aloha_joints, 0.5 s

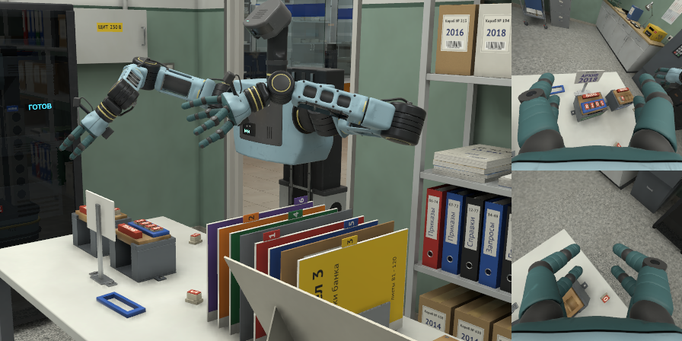R joints 117 46 -114 105 -118 85 8, 586 -283 255, 55 -43 -72, -62 -78 0, 44, tips 19 -30 131, 19 30 131, -19 30 131, -19 -30 131. L joints 60 90 -40 136 -101 40 -42, 495 210 377, 80 -46 -38, -34 -88 33, 112, tips 19 66 131, 19 -66 131, -19 -66 131, -19 66 131. Torso joints 680. Base. Camera 1363 1473 596, -63 -75 -21, -77 64 1
[1.055, 1.569, -0.694, 2.367, -1.764, 0.706, -0.727, 1.00, 0.019, 0.066, 0.131, 0.019, -0.066, 0.131, -0.019, -0.066, 0.131, -0.019, 0.066, 0.131, 2.039, 0.795, -1.997, 1.826, -2.055, 1.486, 0.139, 0.39, 0.019, -0.030, 0.131, 0.019, 0.030, 0.131, -0.019, 0.030, 0.131, -0.019, -0.030, 0.131, 0.680, 0.000, 0.000, 0.000]

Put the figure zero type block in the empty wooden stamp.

[1.051, 1.583, -0.698, 2.362, -1.748, 0.688, -0.741, 1.00, 0.019, 0.066, 0.131, 0.019, -0.066, 0.131, -0.019, -0.066, 0.131, -0.019, 0.066, 0.131, 2.038, 0.783, -1.995, 1.821, -2.052, 1.491, 0.142, 0.39, 0.019, -0.030, 0.131, 0.019, 0.030, 0.131, -0.019, 0.030, 0.131, -0.019, -0.029, 0.131, 0.680, -0.001, -0.058, 0.000]
